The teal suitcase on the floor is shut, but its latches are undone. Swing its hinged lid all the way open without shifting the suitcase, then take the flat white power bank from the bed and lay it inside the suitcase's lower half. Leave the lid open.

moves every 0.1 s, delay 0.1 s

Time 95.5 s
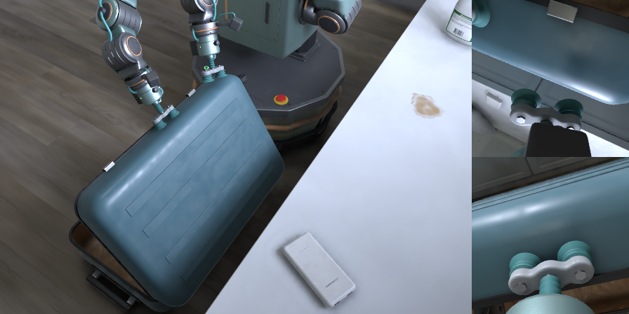C549 R454673420542586473445501417000e424596509 L480661446517586452563528573040e528569482

R512493493501499503500 L500510499e495505489
L501504498
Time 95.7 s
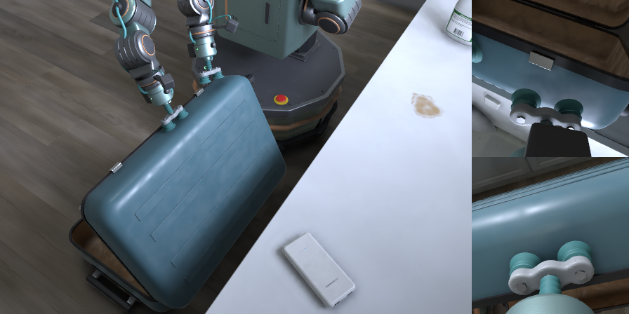C549 R459670417537590476445501417000e431596505 L478664448518585451563528573040e525571480

hold
hold
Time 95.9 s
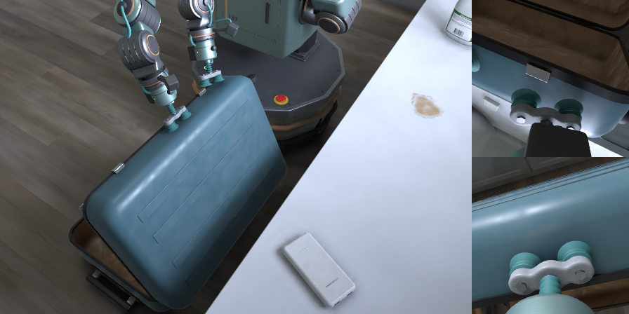C549 R460670416536590477445501417000e432596505 L479665448518586451563528573040e524572479

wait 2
L501500500500500500460
L501502500
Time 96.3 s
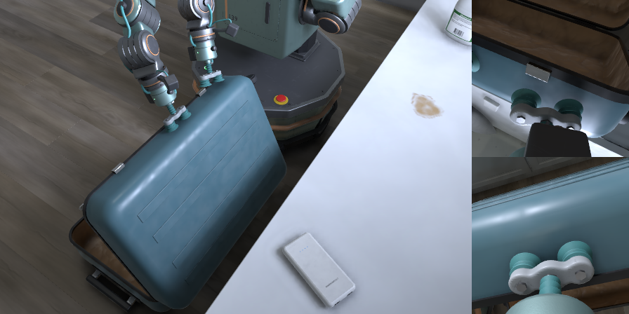C549 R460670416536590477445501417000e432596505 L479665448518586452563528573040e524572479

L501504500
L502504499
